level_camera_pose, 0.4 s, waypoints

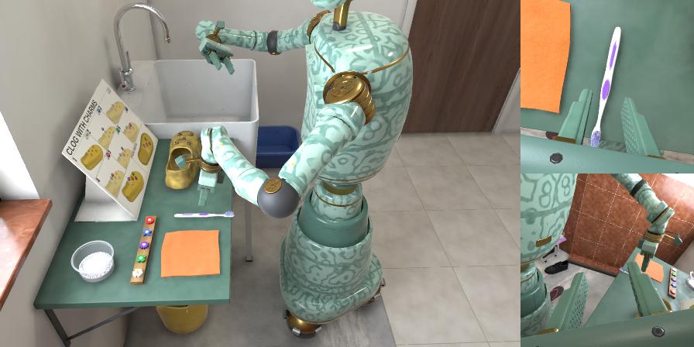R -119 648 1335, 37 23 -90, -73 -52 -44, 44. L -167 859 912, -24 97 -2, 0 2 100, 33. Base. Camera 939, 0 64 77, 100 0 0
R470662584537523410427448456044 L458715478476597498500502600033 B500500500

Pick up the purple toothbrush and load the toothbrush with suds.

L458731478476597498499502600029
